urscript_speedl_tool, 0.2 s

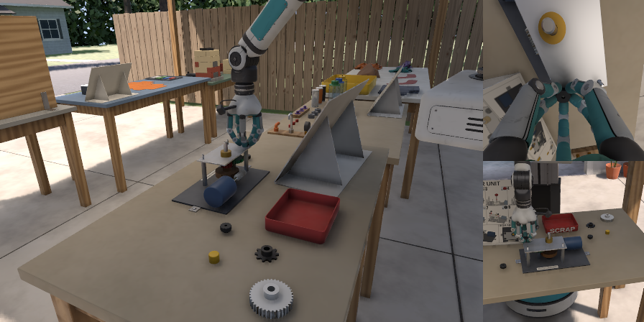R 4 329 989, 0 100 0, 16 0 99, 21, tips 0 -18 147, 17 -5 147, 10 15 146, -11 15 147, -18 -6 146. Camera 438, -1 37 93, 100 3 0

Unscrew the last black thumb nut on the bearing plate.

speedl(in_tool([0.001, 0.000, -0.003, 0.00, 0.00, -1.95]), a=5)
rq_move(245)
set_thumb([0.000, 0.000, 0.000])
set_index([0.000, 0.000, 0.000])
set_middle([0.000, 0.000, 0.000])
set_ring([0.000, 0.000, 0.000])
set_little([0.000, 0.000, 0.000])
